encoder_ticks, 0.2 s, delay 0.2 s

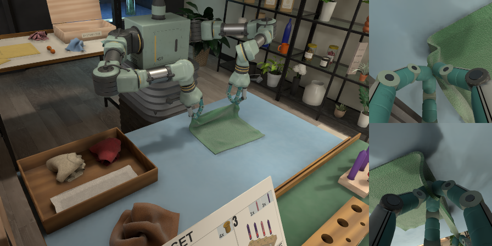R joints 87 39 -86 119 -114 86 113, 427 -70 79, 1 35 -94, -54 79 29, 2, tips 0 -7 148, 14 2 149, -3 5 148. L joints 103 37 -104 113 -111 97 40, 445 157 90, -2 0 -100, 100 -8 -2, 1, tips 0 11 146, 4 -4 143, -7 -6 145. Torso joints 284. Base. Camera 1200 -777 712, -64 54 -54, 61 79 6
3033,2486,1065,3401,752,3026,3328,2,0,-7,148,14,2,149,-3,5,148,3219,2469,867,3337,783,3153,2504,1,0,11,146,4,-4,143,-7,-6,145,284,0,0,2048

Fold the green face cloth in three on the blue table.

3042,2445,1044,3260,840,3075,3182,19,0,13,136,-15,-9,131,19,-11,130,3207,2409,844,3168,853,3199,2360,0,0,-3,138,-7,4,135,9,6,133,284,0,0,2048
